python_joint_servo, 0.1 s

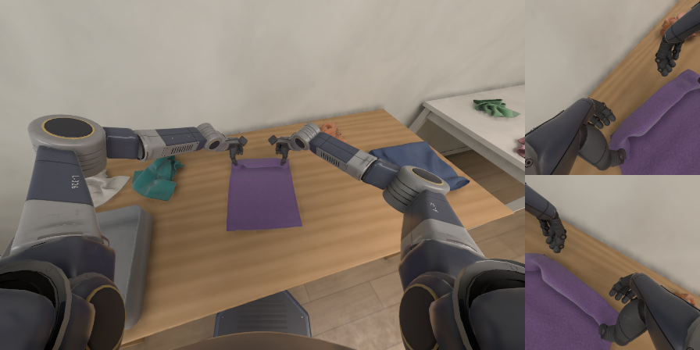R joints 25 70 -86 64 55 -49 39, 655 -81 860, -2 14 -99, 99 16 0, 53, tips 15 13 124, 21 81 125, 4 81 125, -13 81 121, -27 83 110. L joints 24 91 -120 65 82 -28 46, 653 108 859, -2 -14 -99, -98 18 0, 52, tips 15 -13 124, 21 -81 125, 4 -80 125, -13 -81 122, -28 -83 110. Torso joints 571. Base. Head 0 52. Camera 110 0 1425, 62 0 -79, 0 -100 0
right.servo_j([0.436, 1.220, -1.505, 1.116, 0.953, -0.859, 0.681])
right.gripper.move(0.053)
right.move_thumb(0.015, 0.013, 0.124)
right.move_index(0.021, 0.081, 0.125)
right.move_middle(0.004, 0.081, 0.125)
right.move_ring(-0.013, 0.081, 0.121)
right.move_little(-0.027, 0.083, 0.110)
left.servo_j([0.423, 1.580, -2.097, 1.140, 1.433, -0.489, 0.806])
left.gripper.move(0.052)
left.move_thumb(0.015, -0.013, 0.124)
left.move_index(0.021, -0.081, 0.125)
left.move_middle(0.004, -0.080, 0.125)
left.move_ring(-0.013, -0.081, 0.122)
left.move_little(-0.028, -0.083, 0.110)
torso.move(0.571)
base.move(0.000, 0.000, 0.000)
head.move(-0.002, 0.902)

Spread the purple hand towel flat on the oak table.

right.servo_j([0.434, 1.213, -1.506, 1.109, 0.950, -0.853, 0.679])
right.gripper.move(0.062)
right.move_thumb(0.015, 0.005, 0.124)
right.move_index(0.021, 0.089, 0.125)
right.move_middle(0.004, 0.088, 0.125)
right.move_ring(-0.013, 0.089, 0.121)
right.move_little(-0.027, 0.091, 0.109)
left.servo_j([0.421, 1.573, -2.098, 1.134, 1.430, -0.487, 0.803])
left.gripper.move(0.062)
left.move_thumb(0.015, -0.005, 0.124)
left.move_index(0.021, -0.089, 0.125)
left.move_middle(0.004, -0.088, 0.125)
left.move_ring(-0.013, -0.089, 0.122)
left.move_little(-0.028, -0.091, 0.109)
head.move(0.000, 0.902)
